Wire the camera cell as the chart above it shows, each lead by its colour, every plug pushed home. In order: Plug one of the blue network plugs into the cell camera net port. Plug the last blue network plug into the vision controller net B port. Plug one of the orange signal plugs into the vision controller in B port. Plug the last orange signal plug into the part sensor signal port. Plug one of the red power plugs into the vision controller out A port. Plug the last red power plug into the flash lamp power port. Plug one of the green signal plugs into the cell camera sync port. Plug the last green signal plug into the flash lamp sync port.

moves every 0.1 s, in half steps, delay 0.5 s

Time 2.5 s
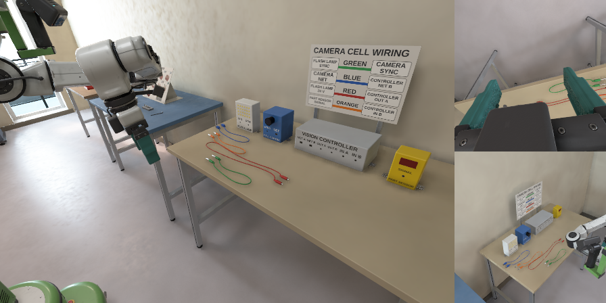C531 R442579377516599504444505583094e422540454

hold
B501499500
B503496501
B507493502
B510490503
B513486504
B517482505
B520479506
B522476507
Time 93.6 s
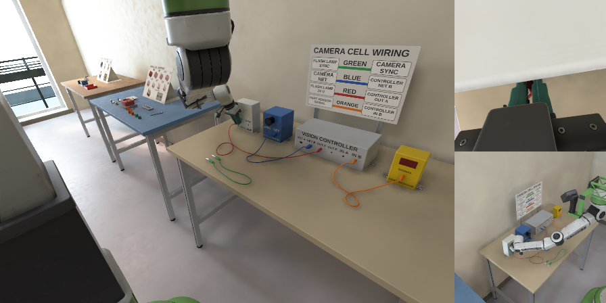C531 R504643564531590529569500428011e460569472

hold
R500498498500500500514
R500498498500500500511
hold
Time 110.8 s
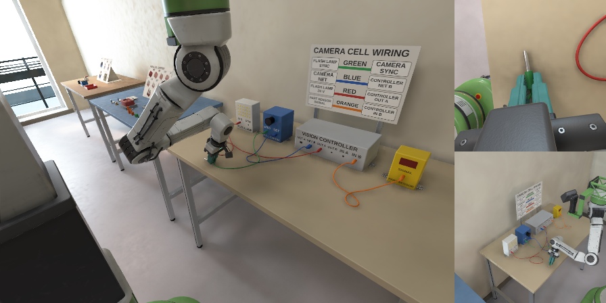C531 R468652479468590529567500575011e419591413

R533464545502540500500
R533468545502538500500
R533470545500538500500
R533474545500540500500
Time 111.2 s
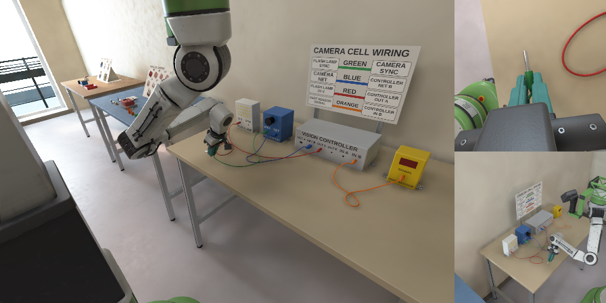C531 R470642482470590532573500568011e418588416

R533480545500540500500
R533484545500538500500
R533488543500538500500
R533492543502538498500e499472530
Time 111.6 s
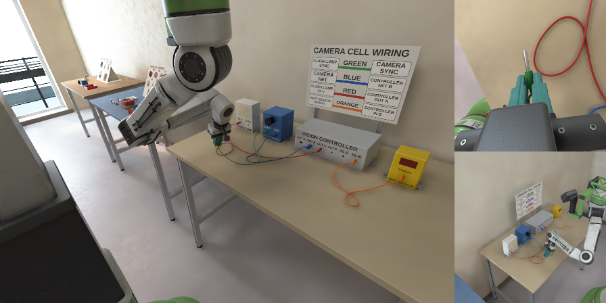C531 R477634491480590539589500545011e416582426

R533496543502538498500
R533498543500538500500
R533500543500540500500
R532504541500540498500
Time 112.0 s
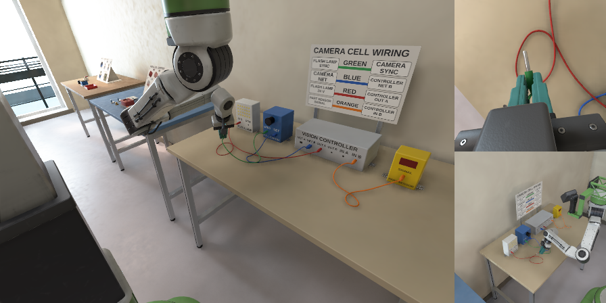C531 R484630501491590543598501519011e416576434

R532506541502538498500
R534508541502538500500
R532510541500538500500
R532512541500538500500e522484534
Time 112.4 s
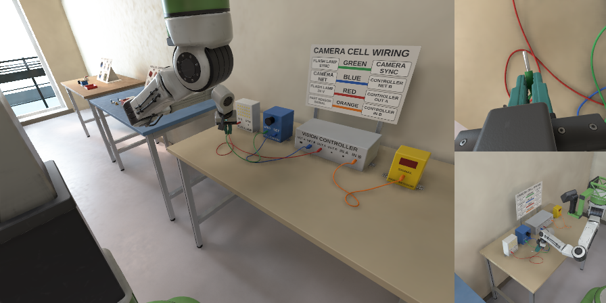C531 R491630510504590543600501491011e417571441

R532514541502538500500e524486534
R532514539502540500500
R530516537500538498500
R526512534500532498500
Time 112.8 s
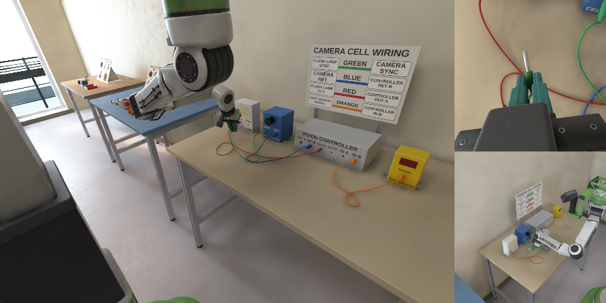C531 R498631518516590541593500463011e420568447

R521510526500524500500
R511504513502514500500
hold
hold
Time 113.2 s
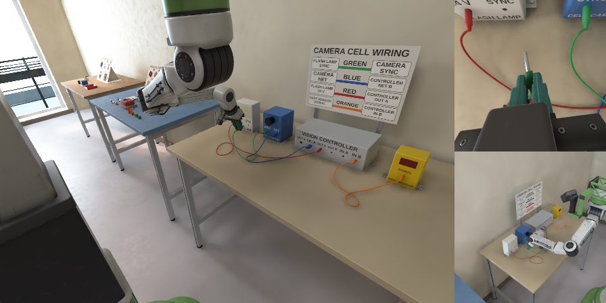C531 R505635527527590535579500438011e426565454

R500500500
hold
R497504510
R493514531
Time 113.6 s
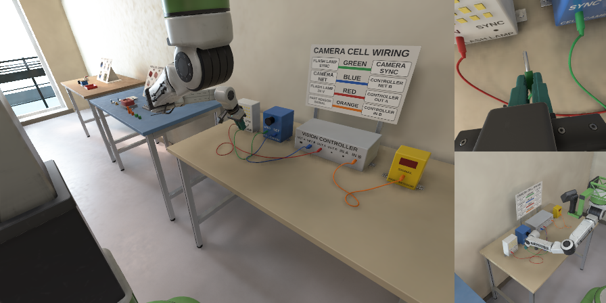C531 R509636531532590530569500427011e431566458

R491524549
R490528557
R494524555500500502500
R504514542
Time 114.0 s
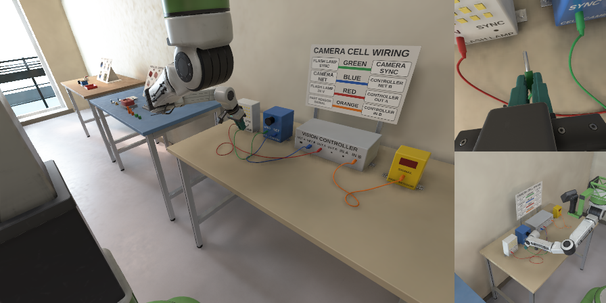C531 R509636531532590531569500428011e431566458

R511504527
hold
hold
hold
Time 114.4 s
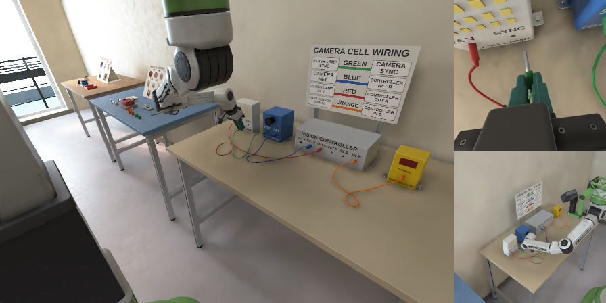C531 R507642541532590530569500427011e437568461

hold
R500500500
R502500504
R507500507500500498500
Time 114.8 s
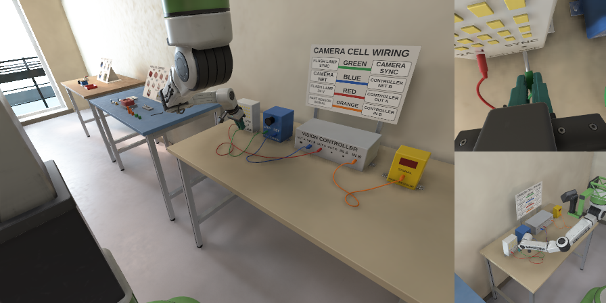C531 R509643546532590530569500427011e443569464

R509498507
R509498507e507492509
R507498507e509492509
R507500507
R509500507
R509500507
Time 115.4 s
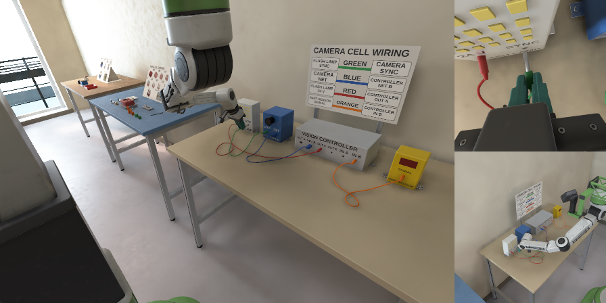C531 R509643547532590530569500427011e443569465

R507498509
R509498509
R509498509
R509498509
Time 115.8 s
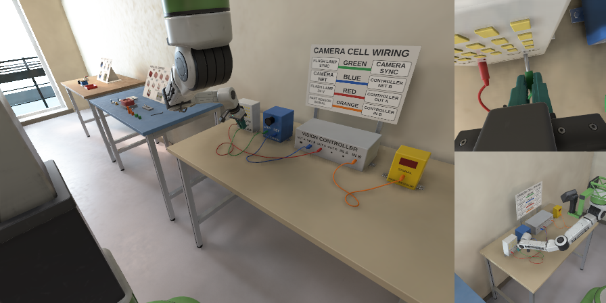C531 R511643548532590530569499427011e445568466

R509498509
R511498511
R513498513
R516498514
